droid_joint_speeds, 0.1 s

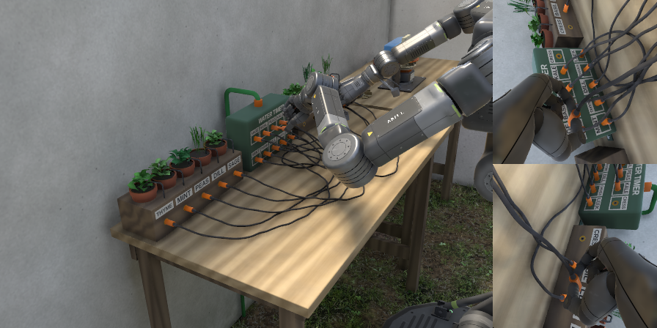R joints 86 59 -117 88 64 -11 -32, 573 -338 883, 58 -30 -76, 37 93 -8, 3, tips 18 34 106, 18 58 108, 6 45 63, -11 43 56, -22 41 51. L joints 48 25 -53 98 29 -64 -28, 571 75 945, 58 30 -76, -36 93 9, 2, tips 18 -34 106, 19 -59 108, 6 -45 62, -10 -43 56, -22 -42 51. Torso joints 349. Base. Camera -141 1270 1524, 53 -73 -44, -83 -56 -6

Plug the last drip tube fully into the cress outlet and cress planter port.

[0.04, -0.21, 0.01, -0.20, 2.61, -0.03, -2.65, 1.00, 0.000, 0.000, 0.000, 0.000, 0.000, 0.000, 0.000, 0.000, 0.000, 0.003, -0.003, 0.015, 0.000, 0.000, 0.000, 0.23, -0.33, -0.12, -0.41, 0.27, 0.15, -0.35, 1.00, 0.000, 0.000, 0.000, 0.000, 0.000, 0.000, 0.000, 0.000, 0.000, 0.000, 0.000, 0.000, 0.000, 0.000, 0.000, -0.001, 0.000, 0.000, 0.00]
